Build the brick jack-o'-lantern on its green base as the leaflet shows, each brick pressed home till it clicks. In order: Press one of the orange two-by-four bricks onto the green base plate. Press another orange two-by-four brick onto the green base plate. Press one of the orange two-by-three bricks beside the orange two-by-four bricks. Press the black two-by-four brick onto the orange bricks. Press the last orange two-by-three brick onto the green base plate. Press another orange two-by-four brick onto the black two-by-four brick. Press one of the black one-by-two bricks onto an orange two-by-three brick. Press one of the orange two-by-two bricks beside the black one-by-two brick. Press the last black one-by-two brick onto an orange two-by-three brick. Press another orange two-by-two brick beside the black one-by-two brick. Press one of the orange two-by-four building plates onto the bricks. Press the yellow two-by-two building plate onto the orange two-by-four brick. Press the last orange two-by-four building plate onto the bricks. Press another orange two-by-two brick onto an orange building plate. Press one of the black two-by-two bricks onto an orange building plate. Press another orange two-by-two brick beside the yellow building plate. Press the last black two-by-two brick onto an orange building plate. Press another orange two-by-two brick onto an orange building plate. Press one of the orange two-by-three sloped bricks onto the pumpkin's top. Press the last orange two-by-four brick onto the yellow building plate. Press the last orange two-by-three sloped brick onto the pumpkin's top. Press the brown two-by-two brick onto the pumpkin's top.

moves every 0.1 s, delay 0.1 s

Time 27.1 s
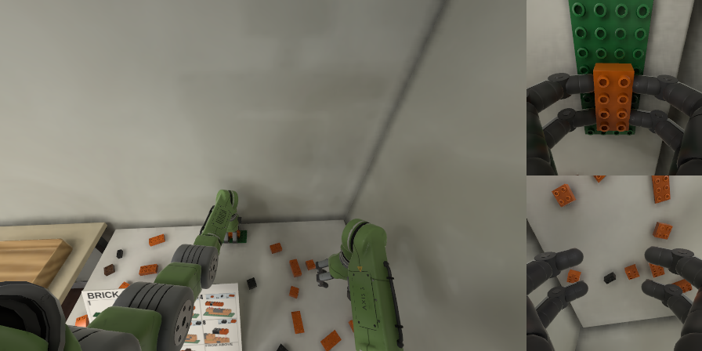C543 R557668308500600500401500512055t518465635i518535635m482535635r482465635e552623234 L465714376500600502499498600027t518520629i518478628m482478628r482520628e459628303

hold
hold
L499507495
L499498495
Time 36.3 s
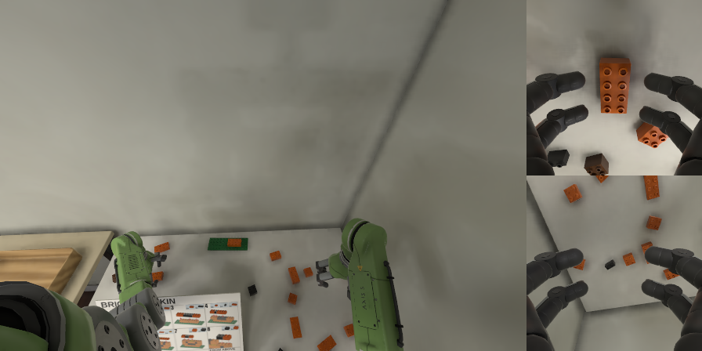C544 R558668307500600500401500512055t518465635i518535635m482535635r482465635e553623232 L384728333500600500518500402049t518532633i518468633m482468632r482532632e429639276

L499509500i500510499m500511499r500489499
Li500506500m500505500r500495500
Lt500494500i500502500m500501500r500500501
Lt500493498i500507497m500507497r500492497
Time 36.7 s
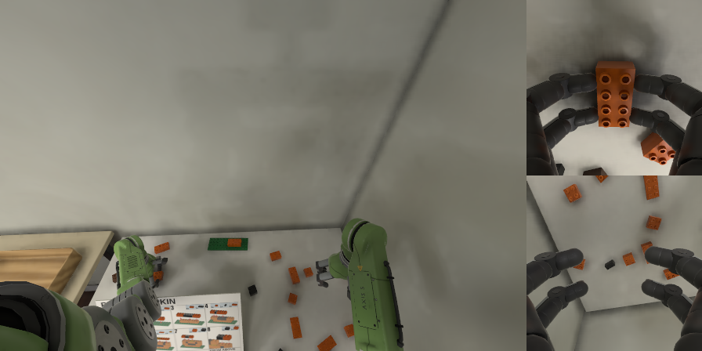C544 R558668307500600500401500512055t518465635i518535635m482535635r482465635e553623232 L383734333500600500518500402030t518523631i518478631m482478631r482522631e427638279

L501499498t500489494i500515491m500516491r500484491
L500494499t500486491i500523486m500523486r500478486
L501487501500504500500i500522487m500522488r500479488
L506481509500522500500t500487493i500521489m500521489r500480490
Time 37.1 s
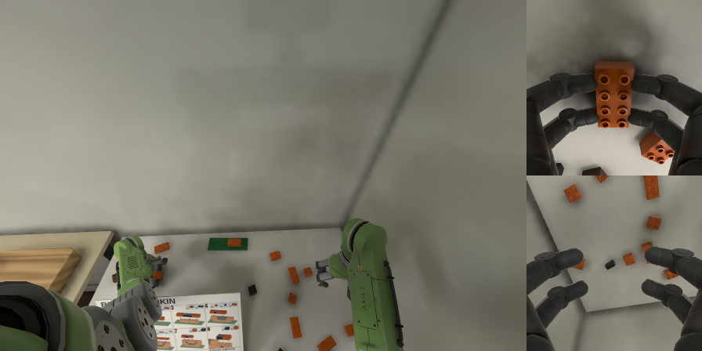C544 R558668307500600500401500512055t518465635i518535635m482535635r482465635e553623232 L383733333500600500518500402026t519521630i518479630m482479630r482521629e427638278

L511477516500541500500
L513478518500547500500
L513481517500545500500
L512483516500542500500
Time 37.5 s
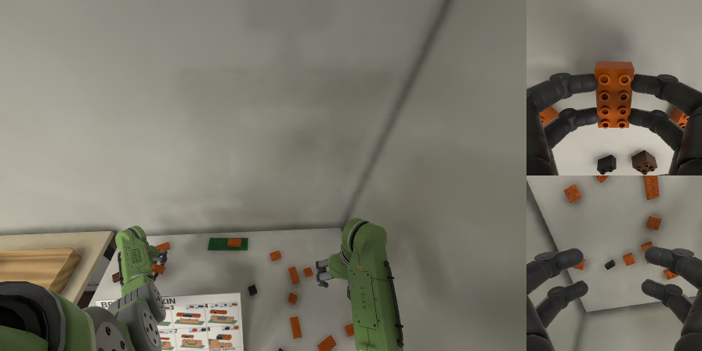C544 R558668307500600500401500512055t518465635i518535635m482535635r482465635e553623232 L387724339500600500470500404026t519520630i518479630m482479630r482521630e430638279

L511483516500541500500
L510484516500541500500
L511484517500542499500
L511484516499542499500
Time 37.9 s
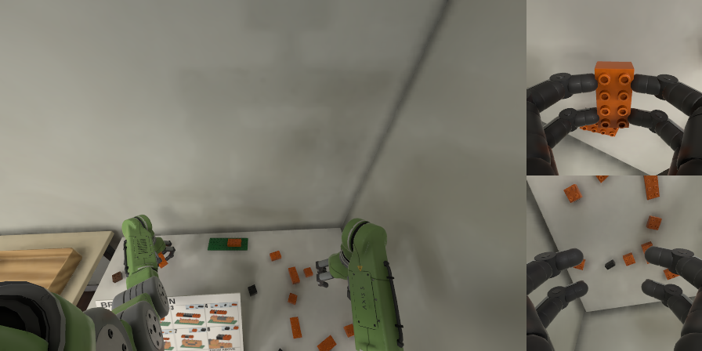C544 R558668307500600500401500512055t518465635i518535635m482535635r482465635e553623232 L391718346499600500420500439026t519520630i518479630m482479630r482521630e431637282

L511485516500541500500
L511485516500541500500
L512486515500541500500
L511486516500542500500
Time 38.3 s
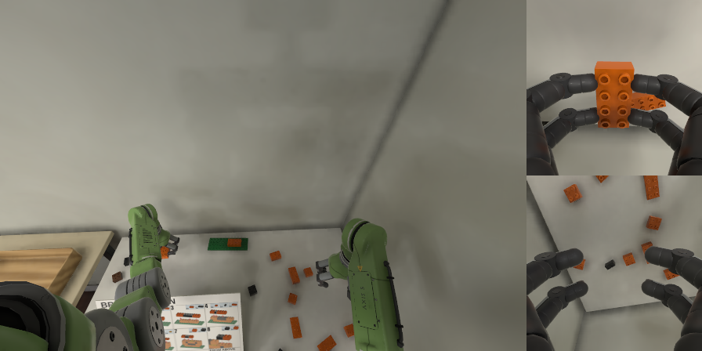C544 R558668307500600500401500512055t518465635i518535635m482535635r482465635e553623232 L396712353500600500400500496026t519520630i518479630m482479630r482521630e432634286

L511488515500542500500
L511487516500542499500
L511488515500540499500
L509490513500535500500
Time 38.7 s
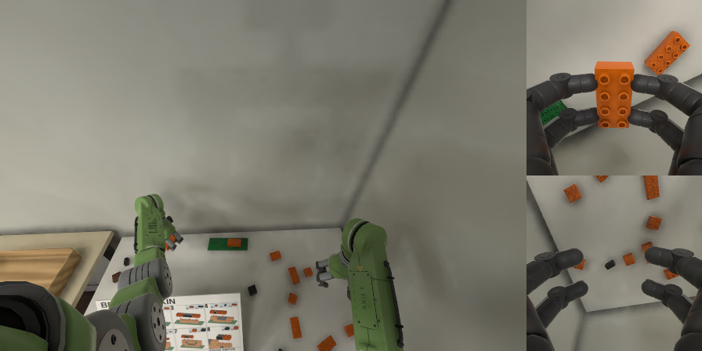C544 R558668307500600500401500512055t518465635i518535635m482535635r482465635e553623232 L400707360500600500417500555026t519520630i518479630m482479630r482521630e432630292

L508493510501527500500
L505496505501515500500
hold
hold
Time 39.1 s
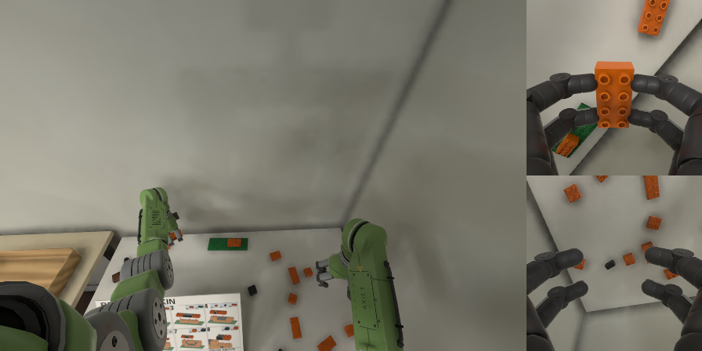C544 R558668307500600500401500512055t518465635i518535635m482535635r482465635e553623232 L403704365500600500445500583026t519520630i518479630m482479630r482521630e433627295

L500499499500500500500
R501504499e500504501 L500504499e500506501
R501512499e500512501 L501511499e500515501
R500521498e500521501 L501520498e500522500
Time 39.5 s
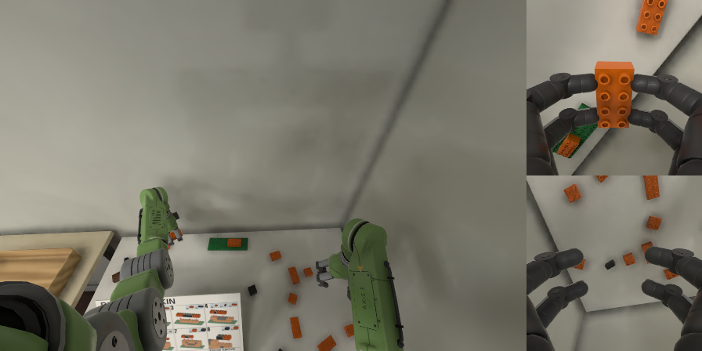C544 R558668307500600500401500512055t518465635i518535635m482535635r482465635e553622232 L403704365500600500445500584026t519520630i518479630m482479630r482521630e433627295

R500525499e500526501 L501524499e500524501
R501527499e500527501 L500527499e500524502
R501526499e500525501 L500525500e500523502
R501522499e500522501 L501521499e500523501
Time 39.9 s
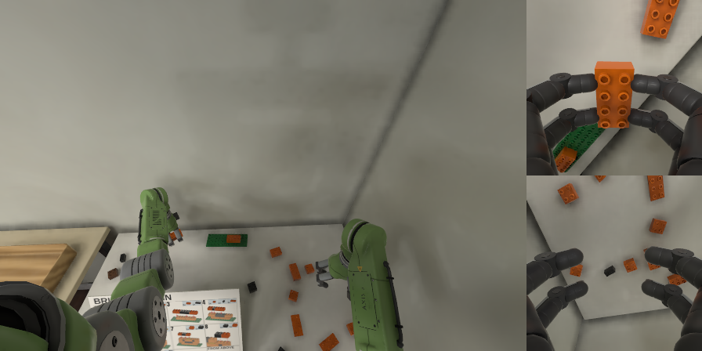C544 R558668307500600500401500512055t518465635i518535635m482535635r482465635e553623232 L403705365500600500445500584026t519520630i518479630m482479630r482521630e433628295

R501515499e500518501 L501514499e501520500
R501506498 Le500510500
L500500499
R500500499
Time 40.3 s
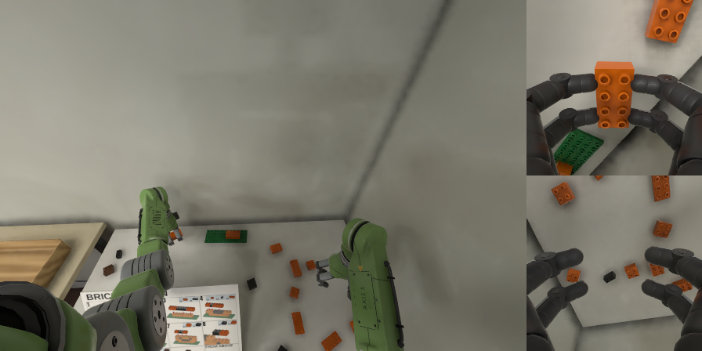C544 R558667307500600500401500512055t518465635i518535635m482535635r482465635e553622232 L403703365500600500445500584026t519520630i518479630m482479630r482521630e433628295

L501500498
hold
R501500499 L503499499500501500500
L513497501500505500500
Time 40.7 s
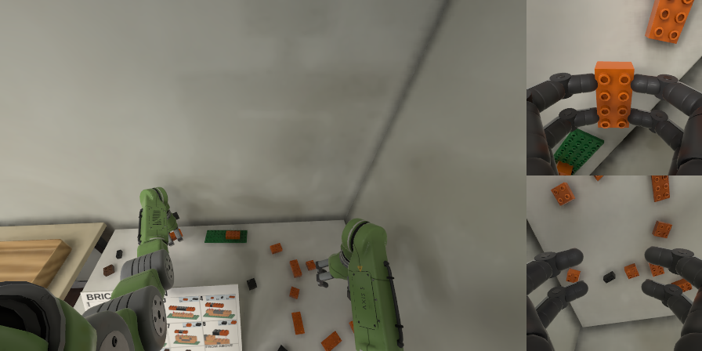C544 R558668307500600500401500512055t518465635i518535635m482535635r482465635e553623232 L403704365500600500445500584026t519520630i518479630m482479630r482521630e433628295

L526495503500509500500
L540495504500514500500
L549496506500517500500
L553500506500518500500
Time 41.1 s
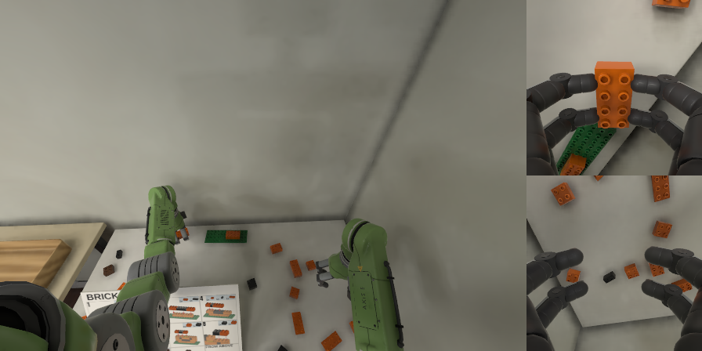C544 R558668307500600500401500512055t518465635i518535635m482535635r482465635e553623232 L413702367500600500456500590026t519520630i518479630m482479630r482521630e438630294

L552502506500518500500
L551505506500519500500
L549507506500518500500
L543508505500515499500
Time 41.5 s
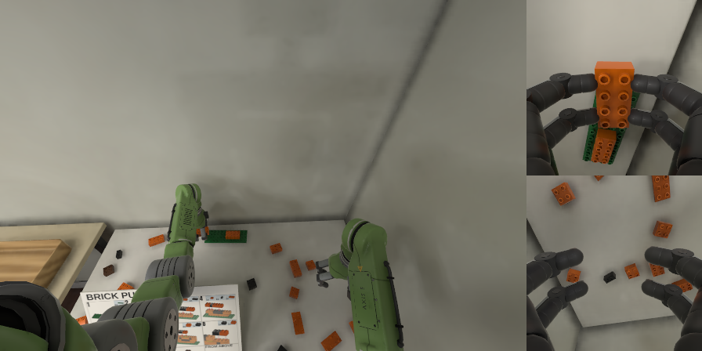C544 R558668307500600500401500512055t518465635i518535635m482535635r482465635e552623232 L435704370499600500482500598026t519520630i518479630m482479630r482521630e447631294

L532507504500511499500
L518506501500506499500t500487492m500521490
L506505499
L500502499501500500500
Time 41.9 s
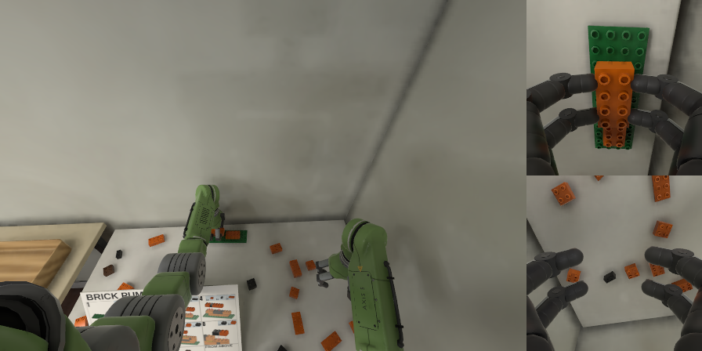C544 R558668307500600500401500512055t518465635i518535635m482535635r482465635e552623232 L449707372500600499499501600026t519520630i518479630m482479630r482521630e452630296

L499499499501500500500
L500499499
hold
L500500500
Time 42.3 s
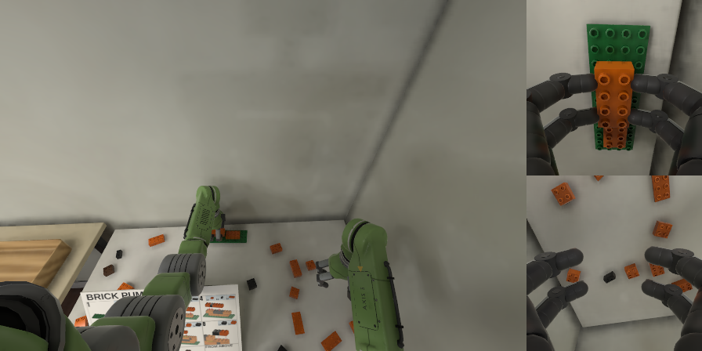C544 R558668307500600500401500512055t518465635i518535635m482535635r482465635e553623232 L449708372500600500499500600026t519520630i518479630m482479630r482521630e452630296

L501504501500501500500
L502509502
L503510500
L502508500
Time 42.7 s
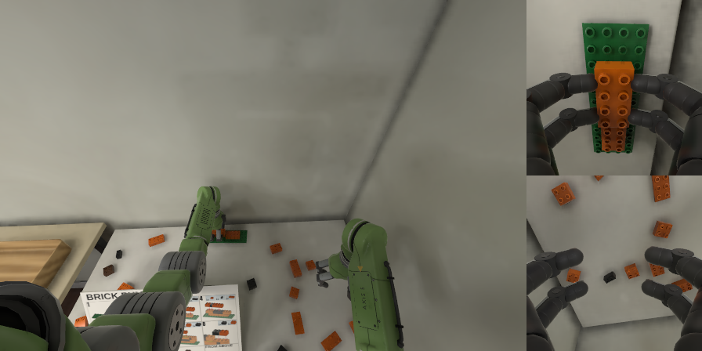C544 R558668307500600500401500512055t518465635i518535635m482535635r482465635e552623232 L449710373500600500500500600026t519520630i518479630m482479630r482521630e452629298

L501506498
L500505499
L500511498
L500516498
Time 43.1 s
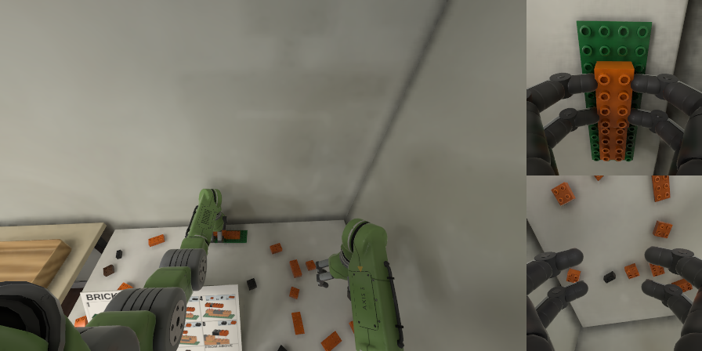C544 R558668307500600500401500512055t518465635i518535635m482535635r482465635e552623232 L450713373500600500500500600026t519520630i518479630m482479630r482521630e453629299

L500516496
hold
hold
hold
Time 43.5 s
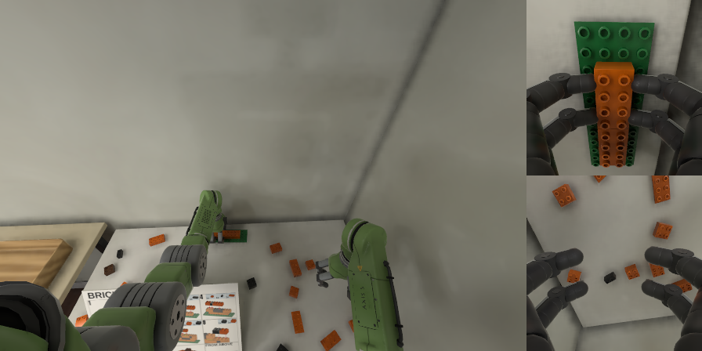C544 R558668308500600500401500512055t518465635i518535635m482535635r482465635e552623234 L449715375500600501500499600026t519520629i518478629m482479629r482521629e452628302

L500506498t500490496i500517493m500516493r500485493
L500501499500500500500t500497499i500506498m500506498r500494498
L500500499t500501500i500500501m500500501r500500501
Lt500502500i500499500m500499500r500501500
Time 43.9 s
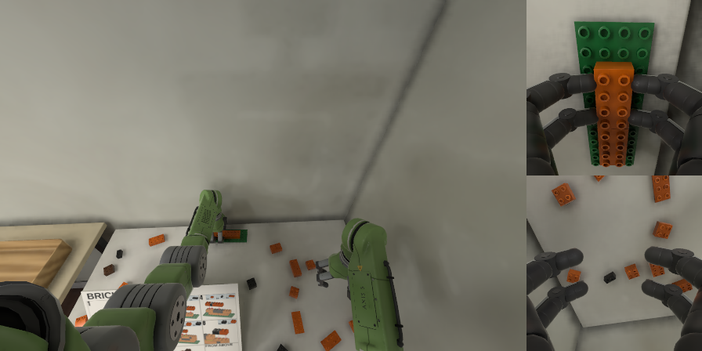C544 R558668308500600500401500512055t518465635i518535635m482535635r482465635e552623233 L450715374500600501500499600026t519520629i518478629m482479629r482521629e452628301

L500500498t500502500i500499500m500499500r500502500
L500498498t500502500i500498500m500498500r500502500
L500488498t500506501i500494500m500494500r500506500
L503478498t500511504i500488505m500488505r500513505
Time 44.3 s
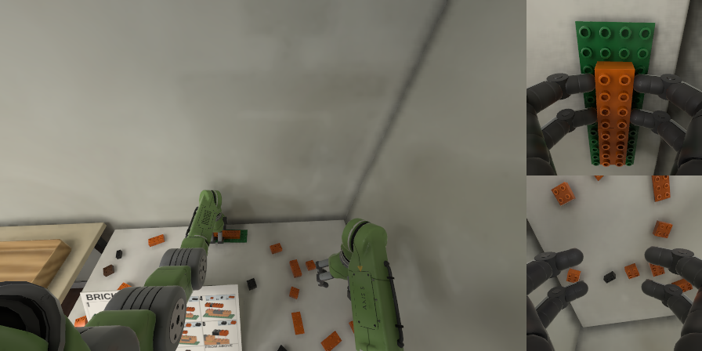C544 R558668307500600500401500512055t518465635i518535635m482535635r482465635e552623232 L450714373500600501500499600031t519523629i518476630m482477630r482523629e452629299

L521476494500497500500
L541479488500494500500r500508504
L553485485499493500500t499502501m500497502r500503502
L556489484499492500500i500499501
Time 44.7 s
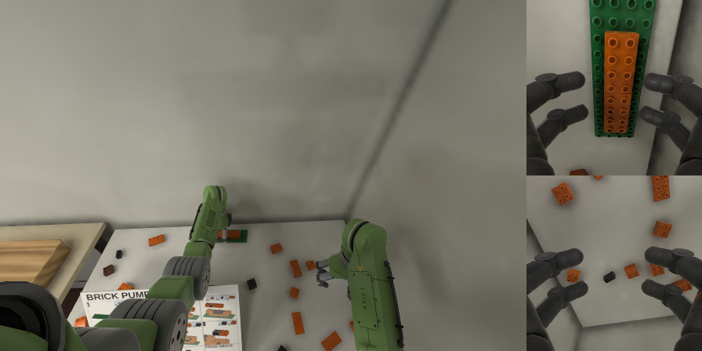C544 R558668307500600500401500512055t518465635i518535635m482535635r482465635e553623232 L458706371500600501496499600053t519534633i518465634m482466634r482535634e456632294

L557494484499492500500r500500501
L557498485499492500500
L556502484499492499500t500501501
L555504484500492499500
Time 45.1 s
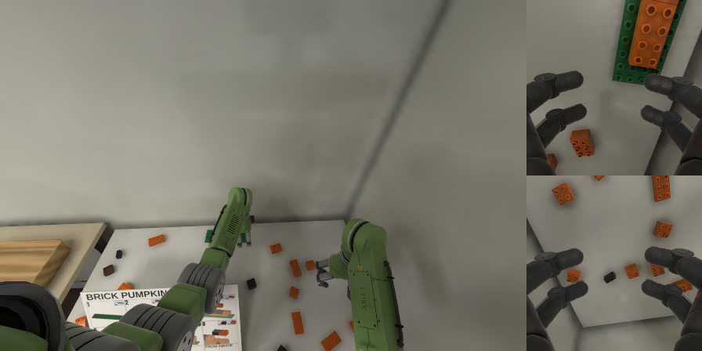C544 R558668307500600500401500512055t518465635i518535635m482535635r482465635e552623232 L482703365499600500484500599054t518534634i518464635m482464635r482536635e465633290

L555507484500493499500t500501501
L554508485500493499500
L546509487500494499500
L534509490500495500500
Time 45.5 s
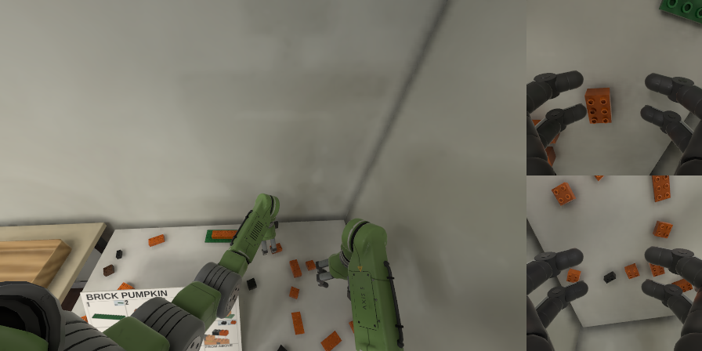C544 R558668307500600500401500512055t518465635i518535635m482535635r482465635e552623232 L506706359500600500473500596055t518535635i518464635m482464635r482535635e475632289

L519505494
hold
hold
hold
